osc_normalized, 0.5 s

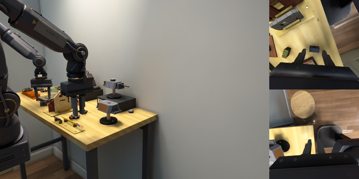R 293 -316 123, -1 0 -100, -100 -1 1, 18. L 381 225 48, -1 0 -100, -86 51 0, 56. Base. Camera -90 -959 389, 71 66 -24, 68 -73 1

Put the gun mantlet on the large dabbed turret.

[0.000, 0.000, 0.000, 0.000, 0.000, 0.000, 0.68, -0.004, 0.004, -0.129, 0.002, -0.018, -0.001, -0.02, 0.000, 0.000, 0.000]
